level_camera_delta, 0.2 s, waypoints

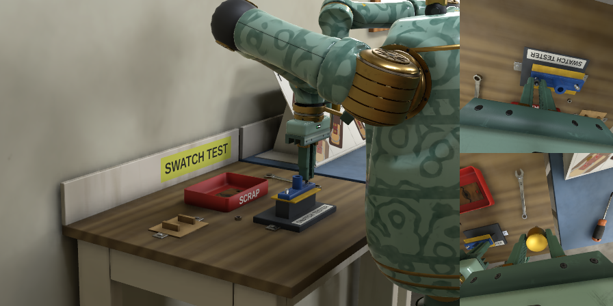R 247 325 1798, -1 100 0, 55 1 83, 37. L 171 440 1589, 0 100 0, -58 0 -81, 12. Base. Camera 1387, 0 24 97, 100 -1 0

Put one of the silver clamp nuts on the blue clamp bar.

R500499500500500500495 L499504499500500500488 B500500500
